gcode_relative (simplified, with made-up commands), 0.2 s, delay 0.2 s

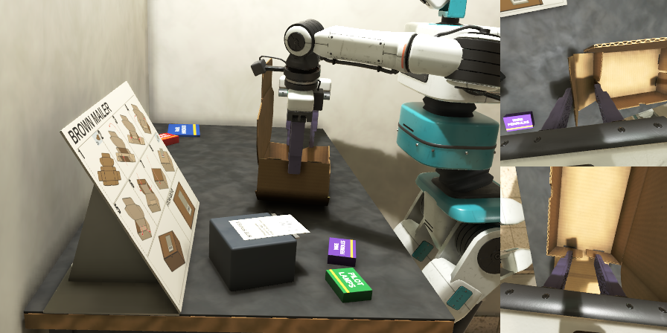R 418 -1 933, 1 1 -100, 98 -18 1, 46. L 472 285 965, -1 -19 -98, -11 -98 19, 47. Camera 624 1323 1282, -6 -95 -30, -100 4 4

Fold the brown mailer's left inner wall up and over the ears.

T1 G91 G1 X0.5 Y0.0 Z-2.1 A0.2 B-0.2 C0.0 S41.4
T2 G91 G1 X-4.8 Y-24.8 Z3.5 A0.7 B-0.2 C-1.5 S46.0
